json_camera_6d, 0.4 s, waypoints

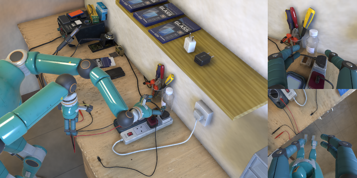R -236 145 1150, -3 69 72, -6 72 -69, 45, tips 0 -32 146, 12 30 147, -12 30 146. L 107 68 1394, 61 -24 75, 75 48 -46, 69, tips 0 44 146, 12 -42 147, -12 -42 147. Camera 1178, 3 -70 -72
{"right": {"position": [-0.236, 0.145, 1.150], "rotation": [0.998, 0.064, -0.024, -0.063, 0.718, -0.693], "gripper": 0.045, "thumb": [0.000, -0.032, 0.146], "index": [0.012, 0.030, 0.147], "middle": [-0.012, 0.030, 0.146]}, "left": {"position": [0.107, 0.068, 1.394], "rotation": [0.248, -0.845, -0.474, 0.752, 0.476, -0.455], "gripper": 0.069, "thumb": [0.000, 0.044, 0.146], "index": [0.012, -0.042, 0.147], "middle": [-0.012, -0.042, 0.147]}}

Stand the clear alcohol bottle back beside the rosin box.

{"right": {"position": [-0.236, 0.145, 1.150], "rotation": [0.998, 0.064, -0.024, -0.063, 0.718, -0.693], "gripper": 0.045, "thumb": [0.000, -0.032, 0.146], "index": [0.012, 0.030, 0.147], "middle": [-0.012, 0.030, 0.146]}, "left": {"position": [0.100, 0.070, 1.383], "rotation": [0.245, -0.845, -0.476, 0.755, 0.474, -0.453], "gripper": 0.069, "thumb": [0.000, 0.045, 0.145], "index": [0.012, -0.043, 0.147], "middle": [-0.012, -0.042, 0.147]}}
